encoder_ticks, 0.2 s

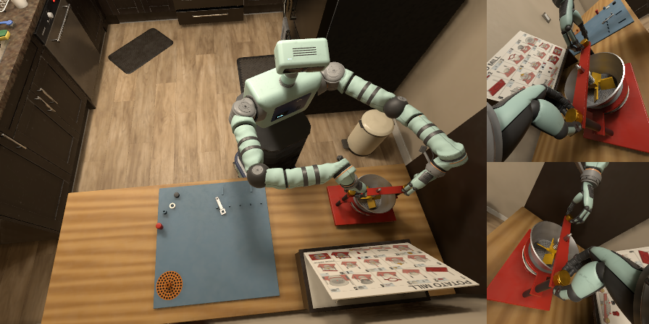R joints 98 41 -65 87 103 -77 46, 564 15 209, 0 0 -100, 71 71 0, 28, tips 13 19 105, 17 59 106, 3 61 105. L joints 90 47 -49 44 137 -103 -22, 652 223 209, 0 0 -100, -32 95 0, 20, tips 13 -22 104, 18 -56 105, 4 -54 105. Torso joints 227. Base. Camera 665 -517 1207, -38 19 -90, 46 89 -1
3164,2516,1311,3039,3220,1168,2575,28,13,19,105,17,59,106,3,61,105,3075,2586,1494,2546,3612,877,1792,20,13,-22,104,18,-56,105,4,-54,105,227,0,0,2048

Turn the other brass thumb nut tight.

3165,2516,1309,3042,3217,1167,2584,22,13,22,105,17,55,106,3,58,106,3063,2606,1489,2594,3587,918,1834,22,13,-22,104,18,-57,105,4,-55,105,227,0,0,2048
